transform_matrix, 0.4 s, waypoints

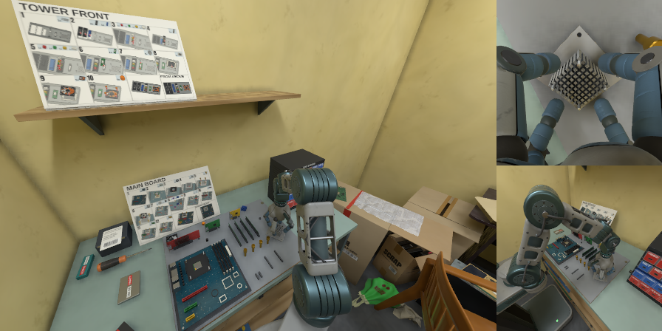R 462 -310 49, 0 0 -100, 85 53 0, 63, tips 0 -41 158, 42 0 158, 0 41 158, -41 0 158. Base. Camera 19 118 739, 76 -44 -48, -50 -87 0
matrix: -0.529 0.849 0.000 0.462 0.849 0.529 0.002 -0.310 0.001 0.001 -1.000 0.049; gripper: 0.063; thumb: 0.000 -0.041 0.158; index: 0.042 0.000 0.158; middle: 0.000 0.041 0.158; ring: -0.041 0.000 0.158
base: 0.000 0.000 0.000

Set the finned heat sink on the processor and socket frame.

matrix: -0.528 0.850 0.003 0.462 0.850 0.528 -0.003 -0.309 -0.004 0.001 -1.000 0.037; index: 0.041 0.000 0.158; ring: -0.042 0.000 0.158
base: 0.000 0.000 -0.001
